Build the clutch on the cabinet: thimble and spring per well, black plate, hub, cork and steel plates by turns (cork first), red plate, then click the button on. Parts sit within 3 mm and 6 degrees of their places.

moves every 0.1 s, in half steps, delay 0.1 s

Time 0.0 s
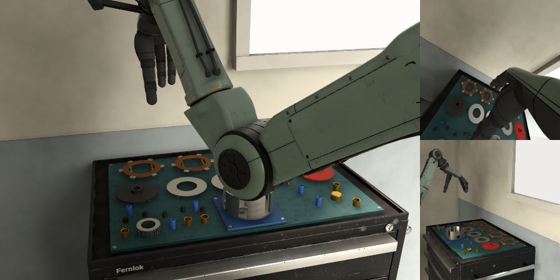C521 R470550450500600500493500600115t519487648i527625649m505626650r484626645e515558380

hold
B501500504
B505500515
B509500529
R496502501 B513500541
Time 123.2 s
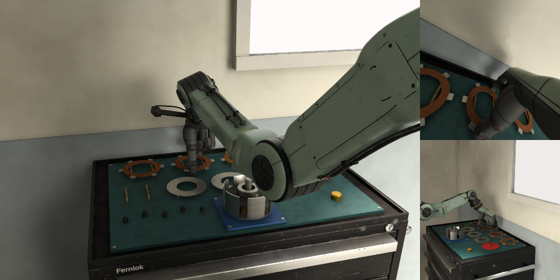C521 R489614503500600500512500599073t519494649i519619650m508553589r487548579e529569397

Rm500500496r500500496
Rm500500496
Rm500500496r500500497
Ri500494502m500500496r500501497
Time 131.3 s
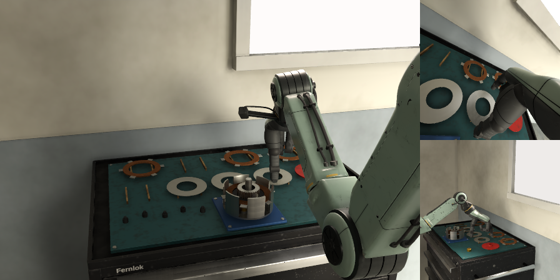C521 R539607481500600501511499599070t520495648i520616650m508553589r487548579e554589373

R499522502
R500528500
R500524500
R501520498
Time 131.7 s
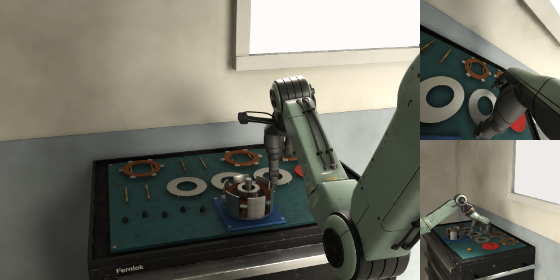C521 R539611481500600501511499599070t520495648i520616650m508553589r487548579e554589372

R501514498
R500506500
hold
Rt500501500
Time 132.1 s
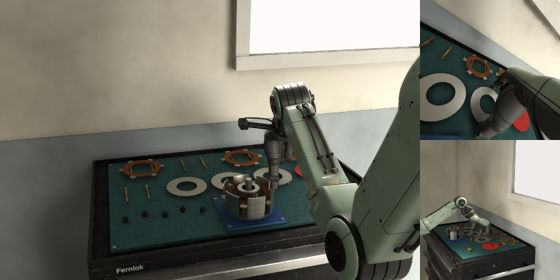C521 R539614481500600501511499599071t520495648i520616650m508553589r487548579e555589371

Rt500504500i500497500
Rt500508500i500494500
Rt500508501i500494500
Rt500509501i500494500
Rt500505501i500497501
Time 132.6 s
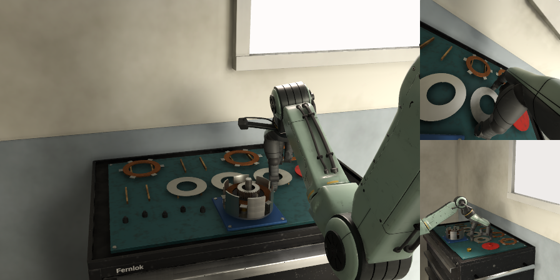C521 R539614481500600501511499599065t520498648i520611650m508553589r487548579e555589371

Rt500508501i500495501m500500498r500500498
Rm500500496r500500496
hold
Rm500500496r500500497
Rm500500496r500501497
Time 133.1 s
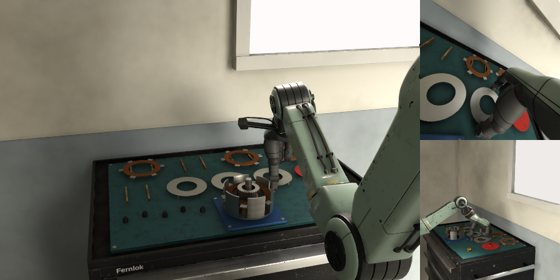C521 R539614481500600501511499599065t520498648i520611650m508553585r487548576e555589371

hold
hold
R500502500
R500498500
R500488500
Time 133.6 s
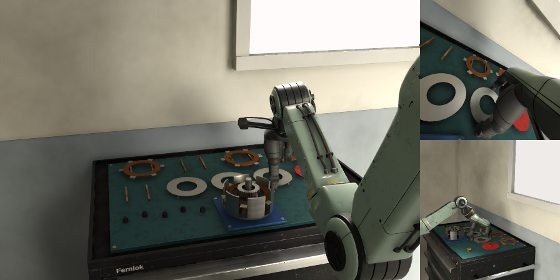C521 R539614481500600501511499599064t520498648i520611650m508553582r487549573e555589371

R500476500
R500454500
R497438493t500504500i500497500m500500499r500501499
R489434478500502500500t500503500i500498500
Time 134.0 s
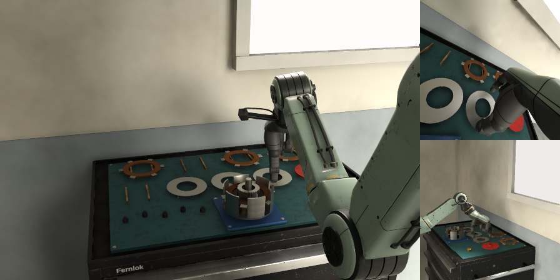C521 R539606480500600502512498599056t520505649i520607651m508553582r487549573e554589373

R478446458500506500500t500499500i500502500m500500508r500499507
R465460435500508500500t500501500i500499500
R469478443497508501500t500503500i500498500
R485492473i500498500
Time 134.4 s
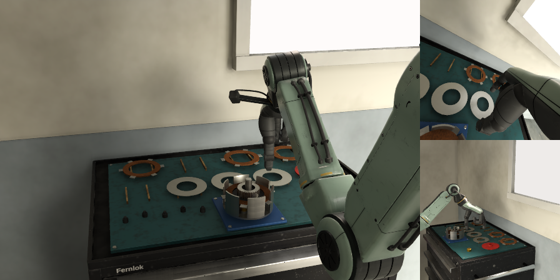C521 R533596470500600502516498599054t520507649i520606651m508553589r487548579e552589372

Rt500504500i500498500
Rt500504500i500498500
R502502501500500500500
Rt500503500i500498500
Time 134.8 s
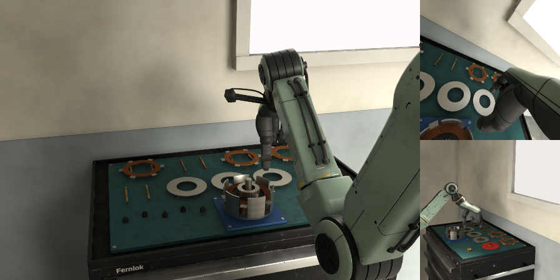C521 R532595469500600501517499599048t520511649i520603650m508553590r487549580e551589371

Rt500503500i500497500
Rt500504500
Ri500497500
Rt500504500i500497500
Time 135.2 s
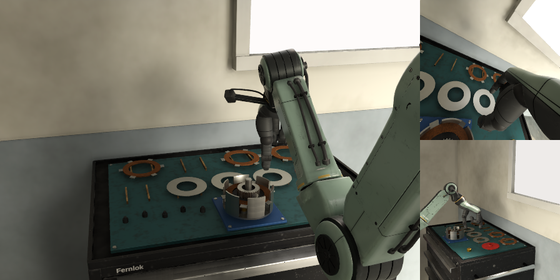C521 R532595468500600502517498599043t520515649i520600650m508553590r487549580e551589370

hold
Rt500504500i500496500
Rt500504500i500496500
Ri500496500
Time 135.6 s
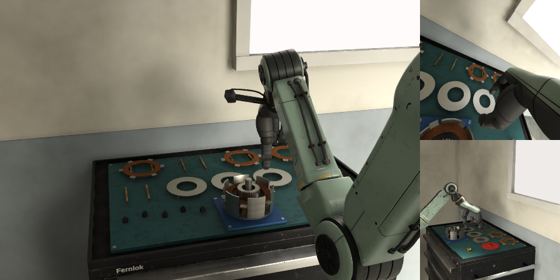C521 R532595468500600502517499599037t520519649i520596650m508553590r487549580e551589370

Rt500503500i500495500
Rt500504500i500495500
Ri500494500
Rt500504500i500494500
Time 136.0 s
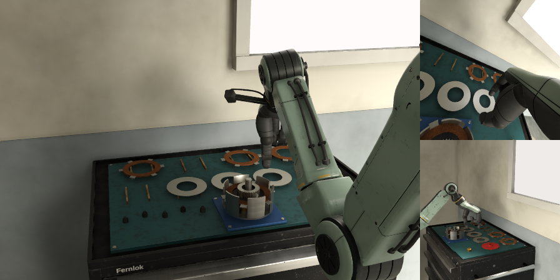C521 R532595468500600501517499599030t520523649i520591651m508553590r487549580e551589370

Rt500504500i500493500
Rt500504500i500493500
Rt500505500i501493500
Rt500505500i501493500
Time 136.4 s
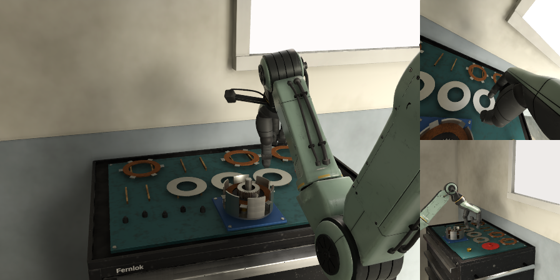C521 R532595468500600501517499599021t520528649i520583651m508553590r487549580e551589370

Rt500505500i501493500
Rt500505500i501493500
Rt499505500i500493500
Rt499505500i500493500
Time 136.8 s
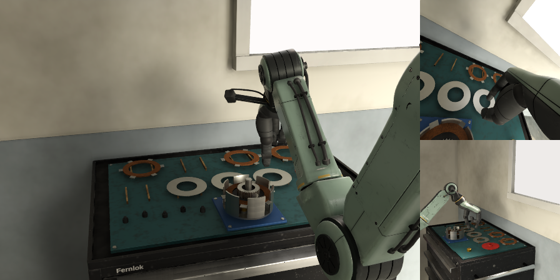C521 R532595468500600501517499599011t520533649i521574651m508553590r487549580e551589370

Rt500506500i501493500
Rt500506500i501493500
Rt500506499i501493499
Rt500506499
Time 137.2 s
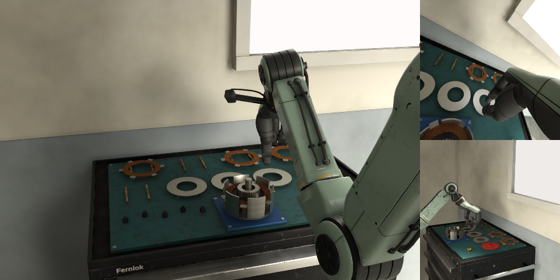C521 R532595468500600501517499599000t519540649i522566651m508553590r487549580e551589370

R500496500t500505500
R500492500t500502500i500501500
R502492504t500497500i499509500
R503496507t500493500i498513501
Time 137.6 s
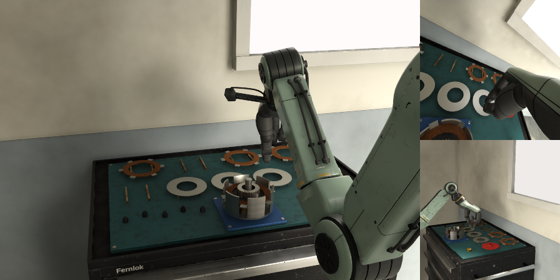C521 R532594468500600502517498599000t519545649i522563650m508553590r487549580e551589371

R507504512500498500500t500490500i498514500
R509516516t500489500i498512500
R513528521500496500500t500489500i499511499
R515536525t500489500i499511500
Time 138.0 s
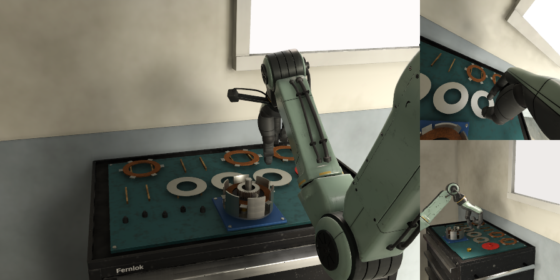C521 R534596471500600501516499599013t519534649i520579650m508553590r487549580e551589372

R515536527500496500500t500489500i499511500
R514534526t500488500i499511500
R511528522503496499500t500488500i500511500
R509522516t500488500i500511500
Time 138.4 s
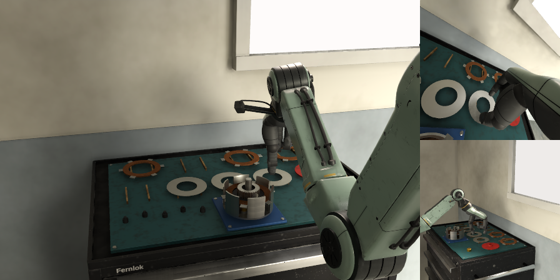C521 R537604477500600501513499599034t519520649i519593650m508553590r487549580e553589373

R506516509t500488500i500511500
R504510505500498500500t500489500i500511500
R502504504t500489500i500511500
Rt500489500i500511500
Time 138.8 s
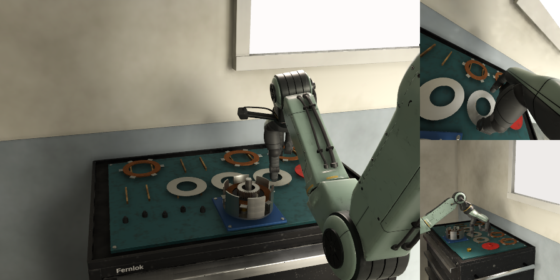C521 R538607479500600501511499599055t519506649i519607650m508553590r487549580e554589372

Rt500492500i500508500
hold
hold
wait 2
R500512500
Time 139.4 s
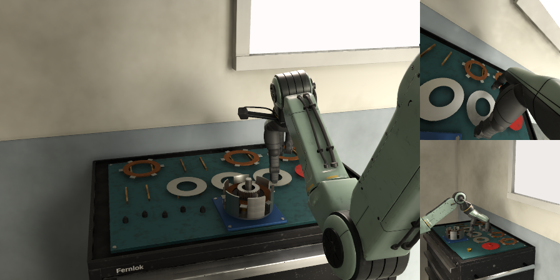C521 R538607479500600502511498599070t519496649i519617650m508553590r487549580e554589373

R500522500
R501526498
R501526498
R500522500
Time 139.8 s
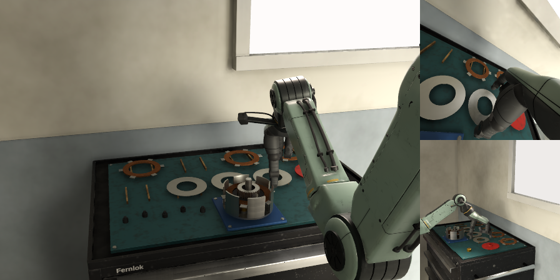C521 R538611479500600501511499599070t519496649i519617650m508553590r487549580e554589371

R500514500
hold
hold
hold
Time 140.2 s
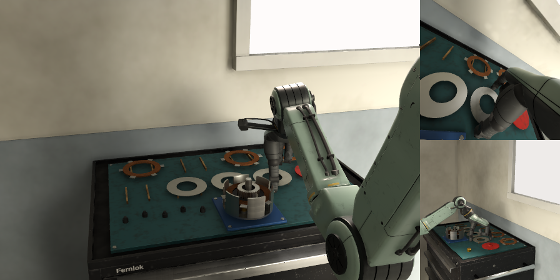C521 R538614479500600501511499599070t519496649i519617650m508553590r487549580e555590370

Rt500503500i500498500
Rt500505500i500496500
hold
Rt500506500i500496499
Rt500507501i500496500
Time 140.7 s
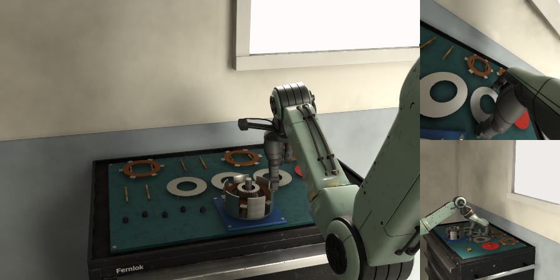C521 R538614479500600501511499599067t519497648i519613650m508553590r487549580e555590370

Rt500507501i500495500
Rt500505501i500497501
R499504502503502499500t501508501i501494501m500500497r500500498
Rm500499496r500500496
Ri500496500
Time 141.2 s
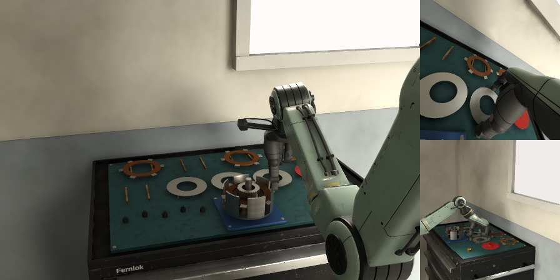C521 R538614479500600501512499599065t518497648i520610650m508553588r487549579e555590370

Rm500500496r500500496
hold
Rm500500497r500501497
R500504500
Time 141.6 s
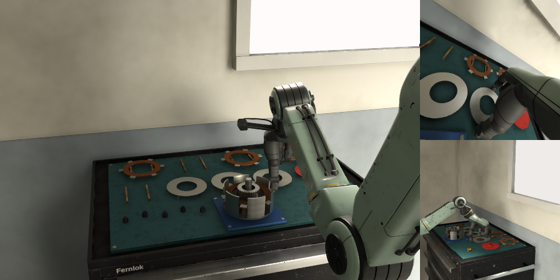C521 R538614479500600501512499599065t518497648i519610650m508553583r487549574e555590370

R500500500
R500494500m500501499
R499486502
R500466500
R500444500
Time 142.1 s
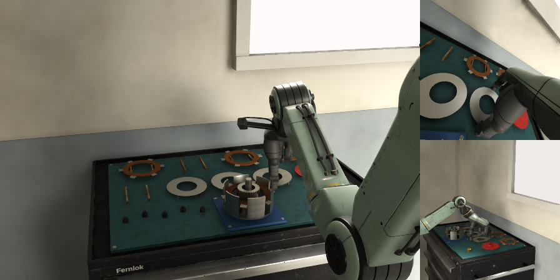C521 R538613479500600502512498599064t519499649i519611650m508553582r487550573e554590370

R493434488
R484438470500504500500
R472450449498508499500
R462464428497510501500
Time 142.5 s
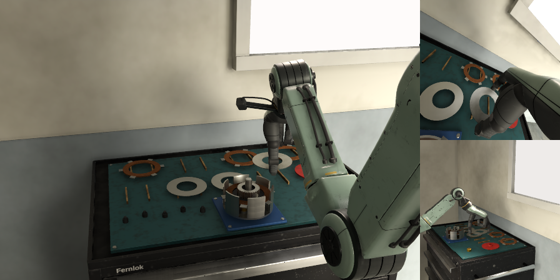C521 R537600476500600503513497599064t520499649i519611650m508553582r487550573e553589373

R455474416497510501500
R454478411498512499500
R457478415498512499500
R459480421497510501500
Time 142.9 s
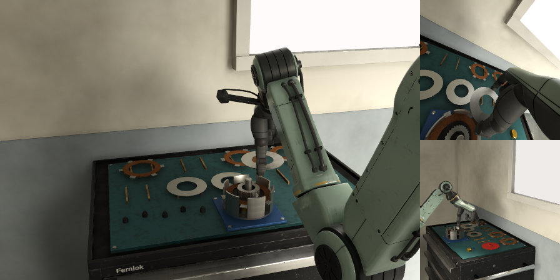C521 R528593459500600502521498598064t520499649i519611650m508553582r487550573e549591366

R465488435497508501500
R473504450497506501500
R483516469497504501500
R493520486t499505501i501494501
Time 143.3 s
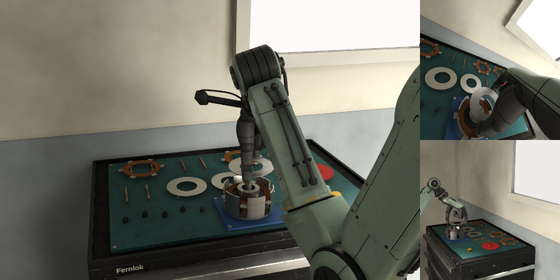C521 R520590445500600502528498596064t520499649i519611650m508553582r487550573e547593359

R499514497
R500508500
hold
Rt501504500i500498500
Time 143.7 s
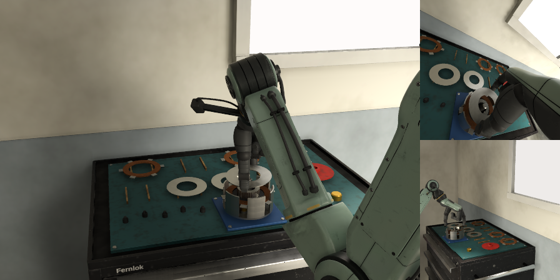C521 R519594443500600501528499596060t519501649i520607650m508553582r487550573e548593356

hold
Rt500498499i499500499m499499508r500499507
Rt500500499i499497499
Rt500503500i500496500
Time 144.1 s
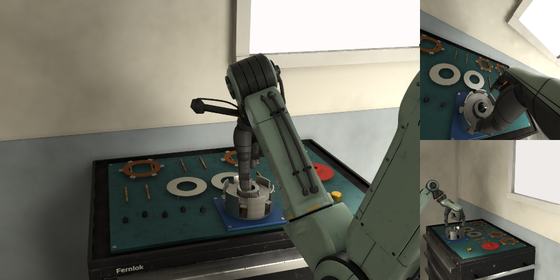C521 R519594443500600501528499596055t519505649i520605650m508553583r487549574e548593356

Rt500505500i500494500
Rt500505500i500494500
Rt500504500i500495500
Rt500504500i500495500
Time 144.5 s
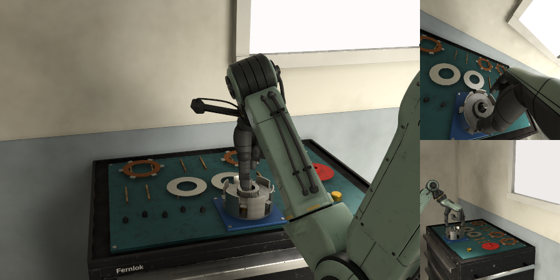C521 R519594443500600501528499596048t519508649i519599650m507552589r487549579e548593356

Rt500505500i500495500
Ri500495500
Rt500505500i500495500
Rt500505500i500495500
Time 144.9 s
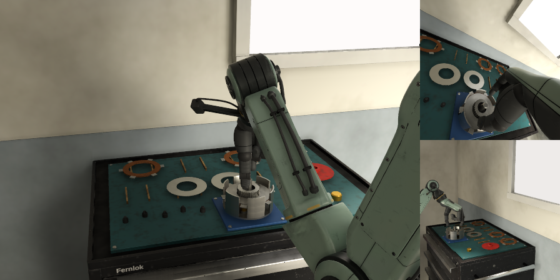C521 R519594443500600501528499596040t519513649i520593650m507552589r487549579e548593356

Rt500505500i500495500
Rt500504500i500495500
Rt500504500i500495500
Rt500504500i500495500
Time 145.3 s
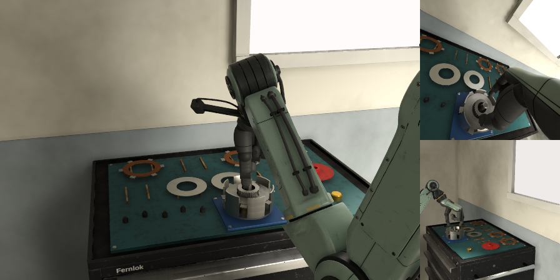C521 R519594443500600501528499596032t519519649i520588650m507552589r487549579e548593356

Rt500505500i500495500
Rt500505500i500495500
Rt500505500i500495500
Rt500505500i500495500
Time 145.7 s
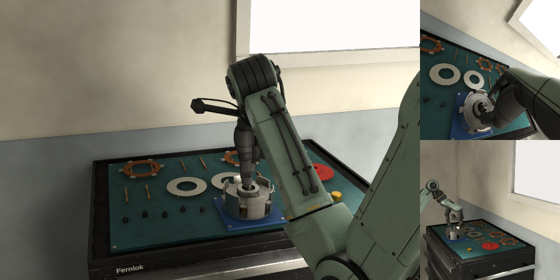C521 R519594443500600501528499596024t519524649i520582650m507552589r487549579e548593356

Rt500505500i500495500
Rt500505500i500495500
Rt500505500i501495500
Rt500505500i501495500
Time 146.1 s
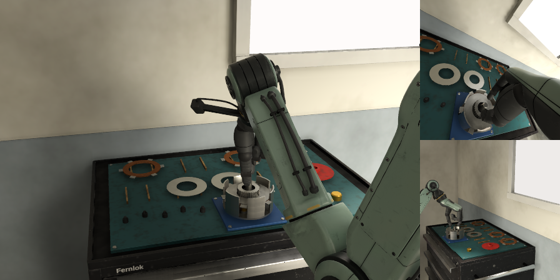C521 R519594443500600501528499596016t519530649i521577650m507552589r487549579e548593356

Rt500505500i501495500
Rt500505500i500495500
Rt500505500i500495500
Rt500505500i500495500
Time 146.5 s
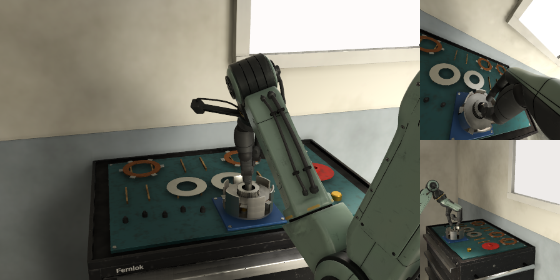C521 R519594443500600501528499596007t520536649i522571650m507552589r487549579e548593356

Rt500505500i501494500
Rt500505500i501494500
Rt500505500
R500492500t500505500
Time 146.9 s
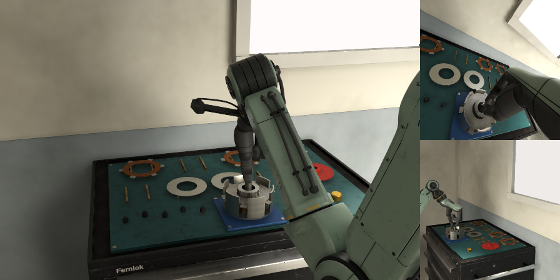C521 R519594443500600501528499596000t520542649i522564651m507552589r487549579e548593356

R501478503t500505500
R501470513503498499500t500499500i499506500
R502472536503496499500t500495500i499510500
R504486558502496501500t500491500i498516501
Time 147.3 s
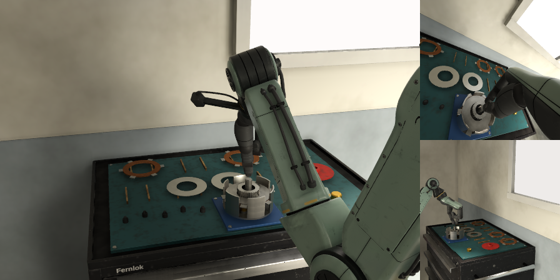C521 R519590444500600502528498596000t520546649i522563651m507552589r487549579e547592359

R505508578500494500500t500489500i499512500
R505524588500494500500t500489500i499511500
R504530590500494500500t500489500i499509499
R504530590502494501500t500488500i499511500
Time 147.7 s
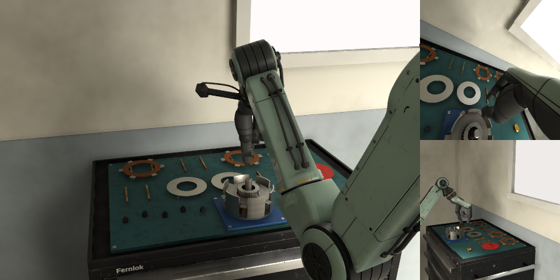C521 R520590460500600502524498597012t520534649i521578651m507552590r487549579e545589369

R506530591502494501500t500488500i499511500
R506530591502494501500t500488500i499512500
R506530591502494501500t500489500i499511500
R504532590503494499500t500489500i500511500
